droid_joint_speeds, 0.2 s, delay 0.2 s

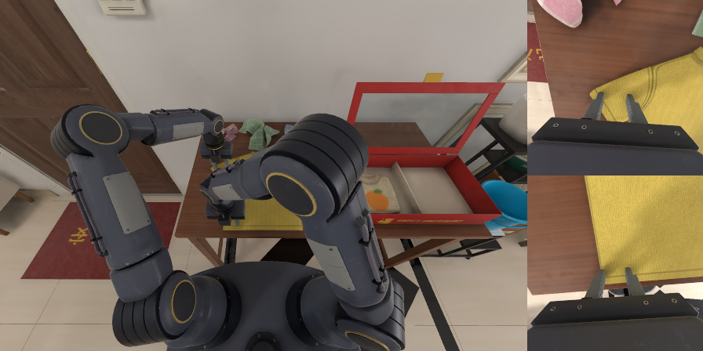R joints -63 51 -15 105 -1 41 54, 305 112 18, 0 0 -100, -1 -100 0, 36. L joints 8 48 20 84 -41 60 31, 541 172 18, 0 0 -100, 0 -100 0, 40. Torso joints 425. Base. Head 0 54. Camera 46 2 648, 58 0 -81, 0 -100 0

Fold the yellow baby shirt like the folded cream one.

[0.00, 0.01, 0.00, 0.01, 0.00, -0.02, 0.00, 0.67, 0.00, 0.01, -0.01, 0.01, -0.01, -0.02, 0.01, 0.64, 0.000, 0.000, 0.000, 0.00, 0.00, 0.00]
